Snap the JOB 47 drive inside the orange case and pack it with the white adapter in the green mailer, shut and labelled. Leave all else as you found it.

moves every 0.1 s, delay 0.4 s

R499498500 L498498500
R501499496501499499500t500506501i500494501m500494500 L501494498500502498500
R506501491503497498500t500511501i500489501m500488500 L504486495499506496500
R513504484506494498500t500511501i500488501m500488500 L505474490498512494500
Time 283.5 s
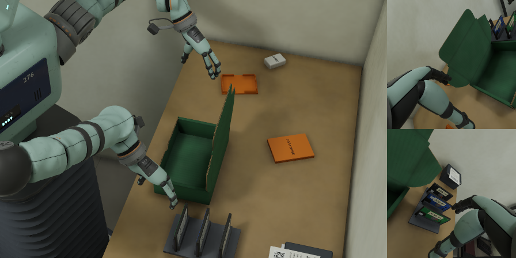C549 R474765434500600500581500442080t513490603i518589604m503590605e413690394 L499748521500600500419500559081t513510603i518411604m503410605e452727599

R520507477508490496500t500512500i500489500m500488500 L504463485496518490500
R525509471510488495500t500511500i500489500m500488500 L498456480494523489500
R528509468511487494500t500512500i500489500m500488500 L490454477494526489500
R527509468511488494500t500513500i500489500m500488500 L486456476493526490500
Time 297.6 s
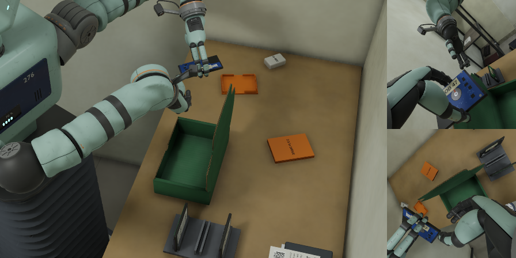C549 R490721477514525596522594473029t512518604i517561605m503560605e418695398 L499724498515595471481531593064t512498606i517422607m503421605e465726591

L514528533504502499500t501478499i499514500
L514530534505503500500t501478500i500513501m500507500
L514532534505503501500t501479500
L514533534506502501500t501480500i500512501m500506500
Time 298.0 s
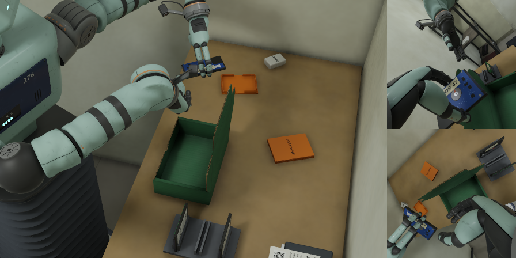C549 R490721477514525596522594473029t512518604i517561605m503560605e418695398 L502731505514595473484529594064t513498606i518422606m503421606e461735592

L514534534507502501500t500481500m500507500
L514534533507502501500
L514533532506502501500
L515534532507503502500
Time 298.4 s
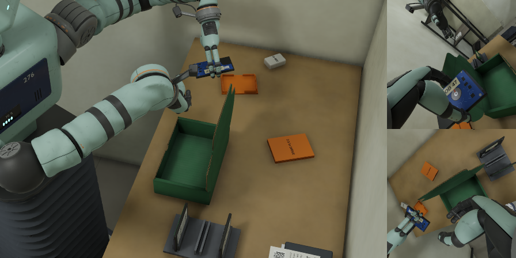C549 R490721477514525596522594473029t512518604i517561605m503560605e418695398 L508744519513597478487524596065t513498606i518421606m503420606e456742594

L515534533508503502500e503506495
L515533532508502502500e506506494
L517532532508502503500e510502493
L518531532508502504500e514500491
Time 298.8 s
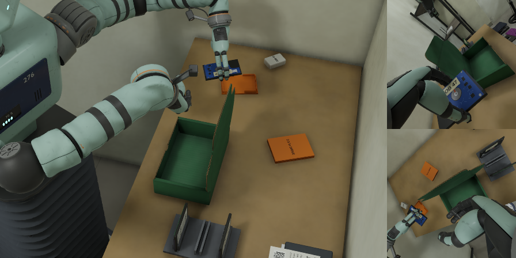C549 R490721477514525596522594473029t512518604i517561605m503560605e418695398 L515760534510598486490515598065t513498606i518421606m503420606e451747594

R499498500 L518528531508502503500t500482500
L517525528508502503500
L513518521506501503500
L508510513505501501500
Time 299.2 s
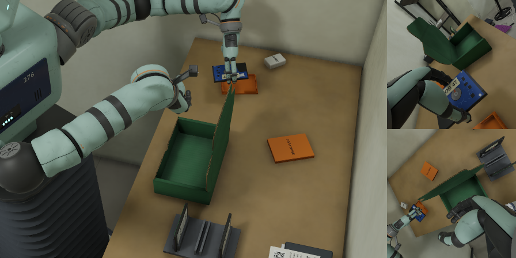C549 R490721477514525596522594472029t512518604i517561605m503560605e417695398 L524778550504600497494503600065t513498606i518421606m503420606e455749591

L503503506
L500498502
hold
hold
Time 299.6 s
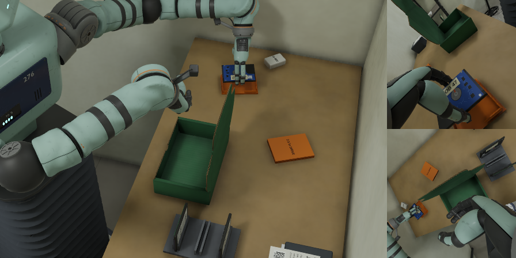C549 R490721477514525596522594472029t512518604i517561605m503560605e418695398 L531789562499600506497494600065t513498606i518421606m503420606e461748587

hold
hold
hold
L499497499
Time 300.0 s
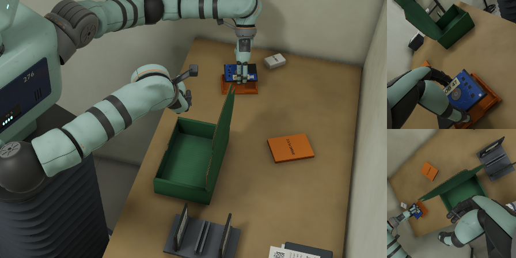C549 R490721477514525596522594473029t512518604i517561605m503560605e418695398 L531789563500600508497492600065t513498606i518421606m503420606e462748587

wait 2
L498505501500500499500
L498512501500500498500
L498514501500499498500
L497512501
L497509500500500499500
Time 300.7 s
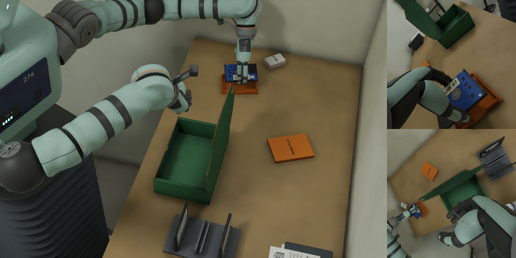C549 R490721477514525596522594473029t512518604i517561605m503560605e418695398 L532791563500600508497492600065t513498606i518421606m503420606e462749587

L498506499
L497501498
L496499497
L496499497498500501500
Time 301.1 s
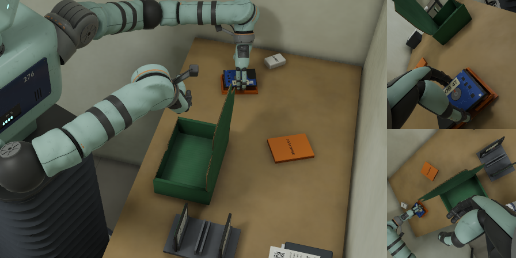C549 R490721477514525596522594473029t512518604i517561605m503560605e418695398 L531796563502600508497492600065t513498606i518421606m503420606e460752586

L497500498497500502500
L498501500496500502500
L499501501495500503500
L499502500496500503500
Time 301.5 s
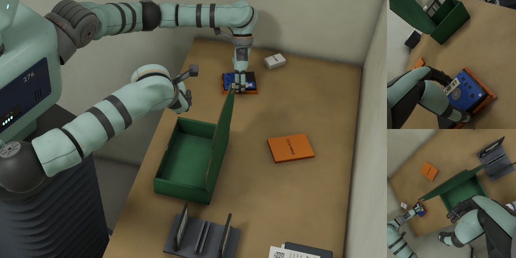C549 R490721477514525596522594473029t512518604i517561605m503560605e418695398 L531798562502600508497492600065t513498606i518421606m503420606e459753586

L499503500497500502500t500486500i500509501m500505500
Lt500495500i500503500m500501500
L499502500t500501500i500499500m500499500
Li500498500m500498500
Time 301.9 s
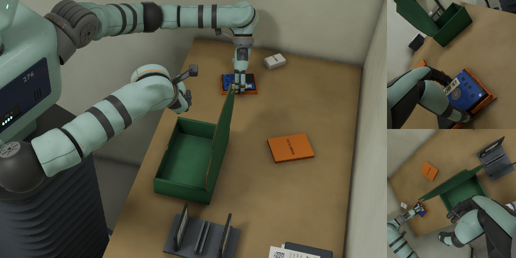C549 R490721477514525596522594473029t512518604i517561605m503560605e418695398 L530799562498600500497500600065t513498606i518421606m503421605e461754584

Lt500501501i500498501m500497501
Lt500502500i500498500m500497501
hold
Lm500498501
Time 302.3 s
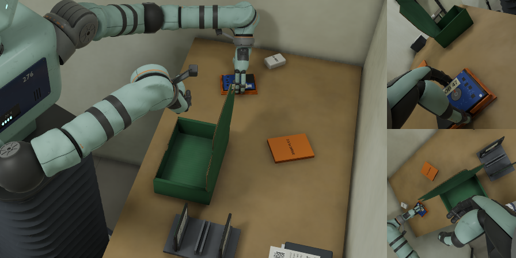C549 R490721477514525596522594473029t512518604i517561605m503560605e418695399 L530799562497600498497502600068t513500605i518419606m503420605e462754583

Li500499500m500498500
Li500499500
Lt500502500
hold
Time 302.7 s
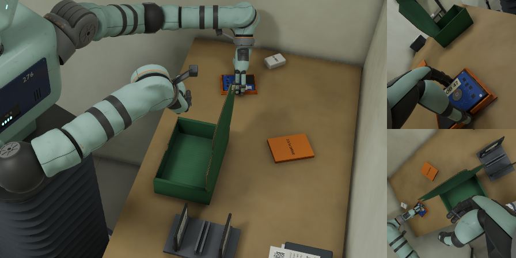C549 R490721477514525596522594473029t512518604i517561605m503560605e418695399 L530799562497600499497501600071t513501606i518418606m503417606e462754583

Lm500501500
Lt500501500
Lt500504499i500496499m500499500
Lt499513496i500486494m500491497
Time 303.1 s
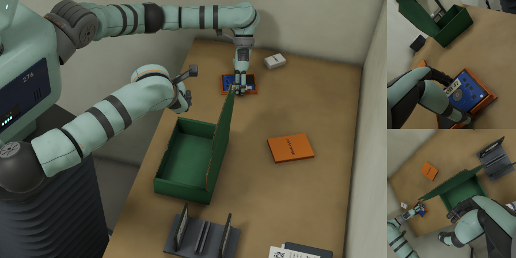C549 R490721477514525596522594473029t512518604i517561605m503560605e418695399 L530799562497600499497501600072t513501606i518417606m503416606e462754583

Lt500523489i500479488m500485493
Lt499526486i500480488m500478488
Lt501521486i500486490
Lt500511491i500491492m500487491
Lt500505495
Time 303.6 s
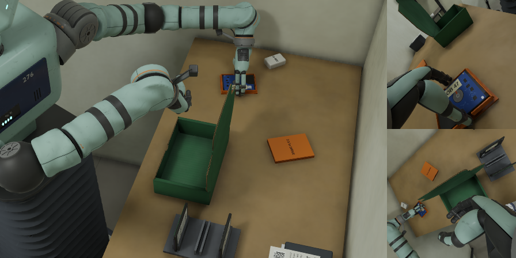C549 R490721477514525596522594473029t512518604i517561605m503560605e418695399 L530800562497600499497501600081t513506604i518410604m503412604e462754583

hold
L498496500t500498502i500504503m500503503
L499490500t500492507i500511508m500510508
L499482499t500489509i500512509m500512509
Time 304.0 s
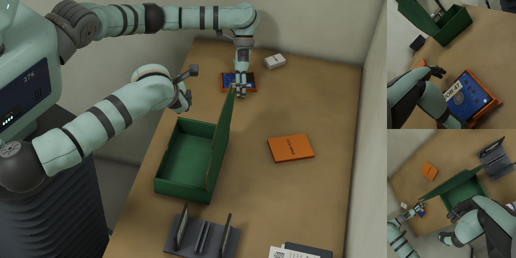C549 R490721477514525596522594473029t512518604i517561605m503560605e418695398 L530800562497600499497501600081t513530590i518392592m503392593e462754583

L502474493t500490507i500512508m500512508
L506471485500499500500t500493504i500504503m500505503
L513480471500498499500t500495502i500504503m500505503
L519493460500497498500t500495503
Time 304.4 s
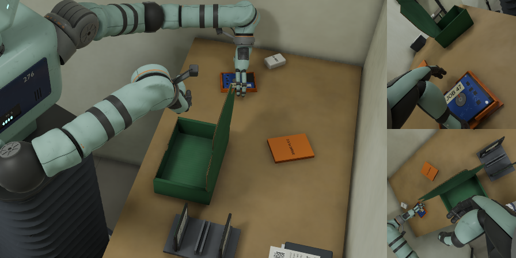C549 R490721477514525596522594473029t512518604i517561605m503560605e418695398 L531796562497600499497501600081t513525595i518399597m503397598e462752584

L522498456500496498500t500501500i500503501m500502501
L522498455499496498500t500497501i500508503m500505502
L521498455499497498500t500502498i500501500m500500501e522508469
L521498455499497498500t500498500i500501501m500501501
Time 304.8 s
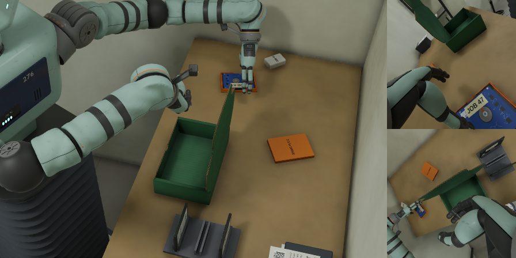C549 R490721477514525596522594472029t512518604i517561605m503560605e418695398 L537789550498600499494501600081t513517600i518405601m503405602e467750581

L521498455500497498500t500491503i500505502m500503501
L521498455500497498500t500499501i500499500m500500499
L521499455499496497500t500495502i500503501m500502500
L521499455500496497500t500503499i500495498m500497499
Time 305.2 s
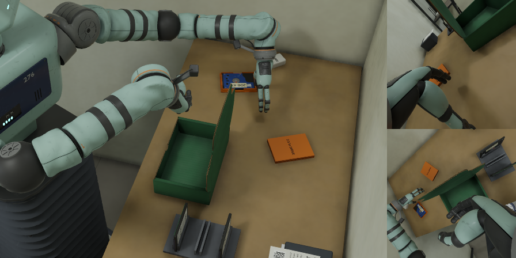C549 R490721477514525596522594472029t512518604i517561605m503560605e418695398 L547789531499600498489502599081t513517600i518408602m503407604e476752568

L520498458500497498500
L518498462500497498500
L513498472500498498500
L507498482500499498500t500501500
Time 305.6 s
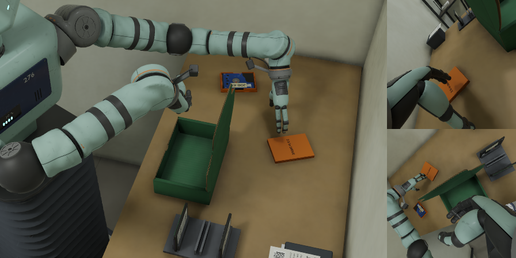C549 R490721477514525596522594472029t512518604i517561605m503560605e418695398 L556789513502600498484502599081t513512602i518410603m503408603e483752557

L502498491
hold
hold
hold
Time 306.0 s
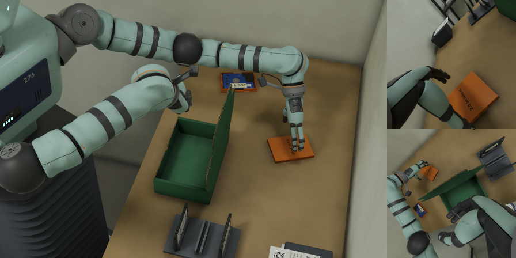C549 R490721477514525596522594473029t512518604i517561605m503560605e418695399 L564789498504600499481502598081t513514601i518406602m503406603e490748540

hold
hold
hold
L497498500
hold
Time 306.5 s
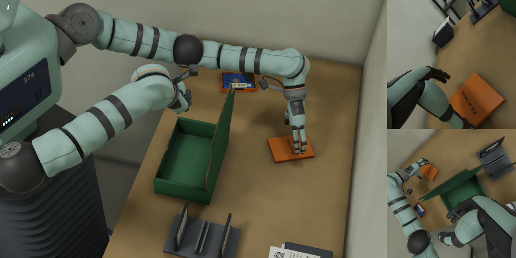C549 R490721477514525596522594473029t512518604i517561605m503560605e418695399 L564789497504600499481502598081t513515601i518406602m503406603e490748539

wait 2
L498506500
L498514501500499500500
L498517500
L498517500
